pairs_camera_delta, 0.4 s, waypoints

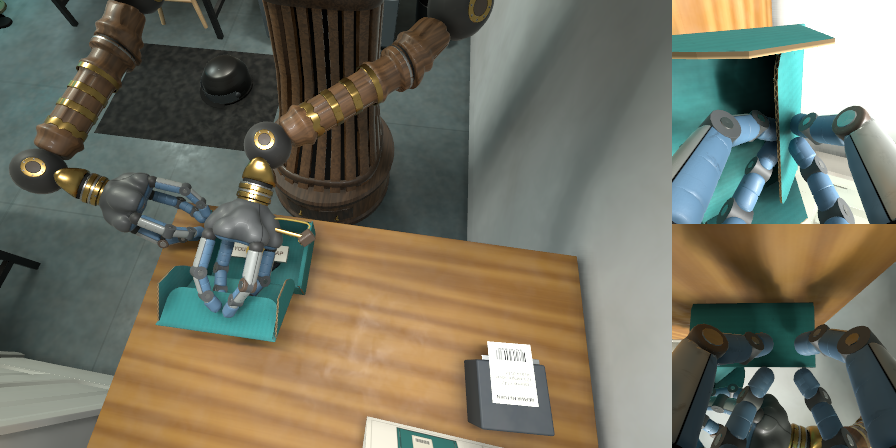R -301 -1 726, 84 34 43, 49 -82 -31, 38, tips 0 -28 179, 28 0 179, 0 29 179, -28 -1 179. L -190 136 571, -25 97 -5, 62 12 -78, 15, tips 0 21 178, 15 0 175, 0 -14 175, -17 4 176. Base. Camera 1531, -4 -39 -92

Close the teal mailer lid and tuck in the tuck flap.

R: position x=+2 y=+3 z=+9 rotation rx=+0.4 ry=-1.2 rz=+0.7 grip=-15 index index_x=+0 index_y=+0 index_z=+0 middle middle_x=+11 middle_y=-14 middle_z=-7 ring ring_x=+1 ring_y=-7 ring_z=+0 | L: position x=+10 y=-62 z=-31 rotation rx=+12.8 ry=+0.6 rz=-3.1 grip=+9 thumb thumb_x=+0 thumb_y=+6 thumb_z=+0 index index_x=+6 index_y=+0 index_z=+0 middle middle_x=+0 middle_y=-6 middle_z=+0 ring ring_x=-6 ring_y=-1 ring_z=+0 | base forward=+0 left=+0 turn_left=+0.0
